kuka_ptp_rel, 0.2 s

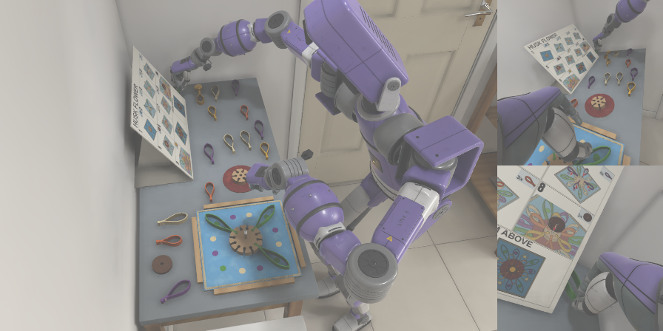R joints 114 93 -118 57 -37 20 143, 394 -743 44, 18 -4 -98, 86 -49 18, 0, tips 14 39 124, 17 52 126, 6 44 65, -10 42 58. L joints 113 34 -87 126 77 -55 39, 357 -66 151, -24 -12 -96, -49 87 2, 20, tips 15 -22 124, 15 -71 125, 7 -43 74, -10 -40 66. Torso joints 392. Base. Camera 742 635 1106, -29 -61 -74, -90 43 -1

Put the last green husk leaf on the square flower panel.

R: PTP_REL {A1 -2.16, A2 6.86, A3 5.62, A4 7.66, A5 -10.01, A6 0.40, A7 6.54}
L: GRIP(20.1)
